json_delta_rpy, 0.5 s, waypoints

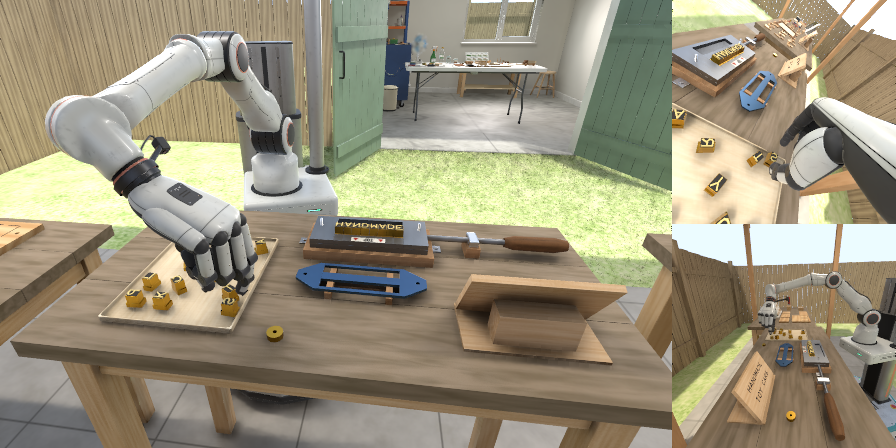R 721 -122 919, 2 5 -100, 41 91 6, 21, tips 22 37 177, 22 97 179, 9 62 106, -14 57 94, -30 56 84. Base. Camera 1246 -39 1294, -86 17 -47, 20 98 -1

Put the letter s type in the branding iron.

{"arm": {"position": {"x": 1.6, "y": 0.7, "z": -20.7}, "grip": 0.11, "thumb": {"thumb_x": -0.5, "thumb_y": 3.4, "thumb_z": -0.5}, "index": {"index_x": 0.0, "index_y": -5.5, "index_z": -0.5}, "middle": {"middle_x": -1.0, "middle_y": 0.0, "middle_z": 0.0}, "ring": {"ring_x": 0.0, "ring_y": 0.5, "ring_z": -0.2}, "little": {"little_x": 0.3, "little_y": 0.0, "little_z": -0.7}}, "base": {"forward": 0.0, "left": 0.1, "turn_left": 0.0}}
